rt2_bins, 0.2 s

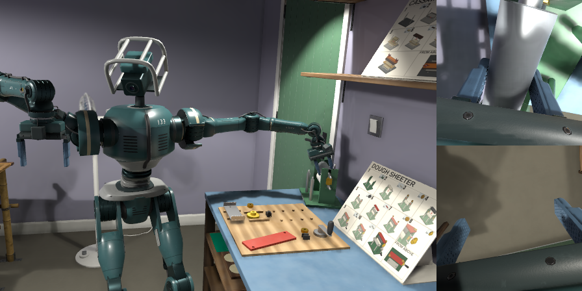R 332 -362 323, 0 -1 -100, 34 94 -1, 110. L 250 833 147, 19 29 -94, -49 -80 -34, 50. Base. Camera 1455 -366 630, -87 44 -23, 45 89 4

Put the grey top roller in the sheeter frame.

0 128 128 128 128 128 128 0 128 128 126 127 127 128 117 128 128 128
